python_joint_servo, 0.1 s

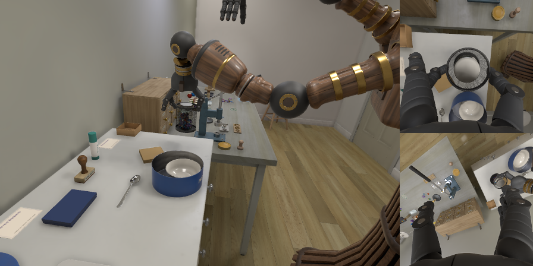R joints 110 -22 8 8 -116 -66, 667 28 1346, 0 0 -100, 0 100 0, 126, tips 0 -75 145, 23 74 147, 0 74 147, -23 74 147. L joints 54 9 59 -152 106 -155, 734 245 1030, 14 -35 -93, -92 -38 0, 71, tips 0 49 145, 23 -87 141, 0 -41 147, -23 -79 144. Torso joints 805. Camera 297 905 1274, 45 -80 -40, -86 -51 7
right.servo_j([1.917, -0.386, 0.133, 0.143, -2.023, -1.145])
right.gripper.move(0.126)
right.move_thumb(0.000, -0.075, 0.145)
right.move_index(0.023, 0.074, 0.147)
right.move_middle(0.000, 0.074, 0.147)
right.move_ring(-0.023, 0.074, 0.147)
left.servo_j([0.949, 0.160, 1.037, -2.659, 1.847, -2.706])
left.gripper.move(0.071)
left.move_thumb(0.000, 0.049, 0.145)
left.move_index(0.023, -0.087, 0.141)
left.move_middle(0.000, -0.041, 0.147)
left.move_ring(-0.023, -0.079, 0.144)
torso.move(0.805)

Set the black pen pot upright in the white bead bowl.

right.servo_j([1.953, -0.385, 0.067, 0.154, -1.990, -1.150])
left.servo_j([0.874, 0.248, 1.177, -2.576, 1.906, -2.667])
left.gripper.move(0.056)
left.move_thumb(0.000, 0.033, 0.144)
left.move_index(0.023, -0.090, 0.140)
left.move_middle(0.000, -0.016, 0.142)
left.move_ring(-0.023, -0.078, 0.145)
